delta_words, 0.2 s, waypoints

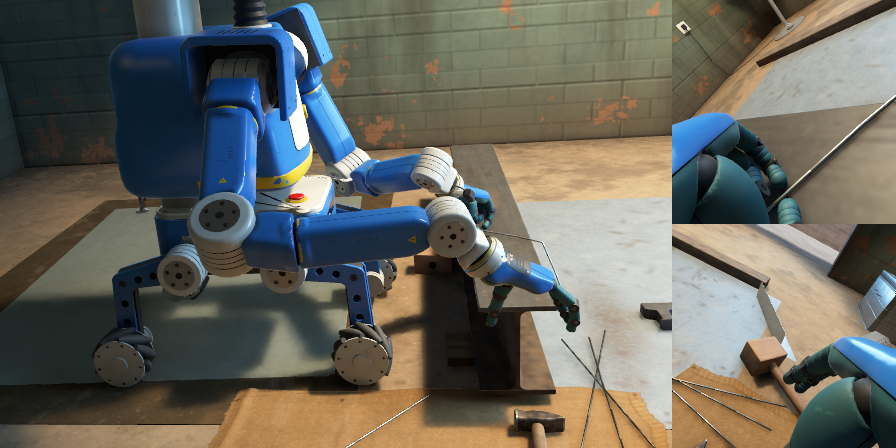R 260 536 1010, 12 96 26, 97 -5 -24, 96, tips 15 -12 123, 21 104 125, 4 106 125. L 281 588 1531, 16 99 3, -69 13 -71, 5, tips 17 -32 105, 18 -62 108, 6 -43 75. Base. Camera 784, -3 33 94, 100 8 0

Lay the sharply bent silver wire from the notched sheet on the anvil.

R right 0t500500500i500502500m500499500 L down 3 away 1 tipaway 0 close 5t500496501i500505500m500500499 B500500500
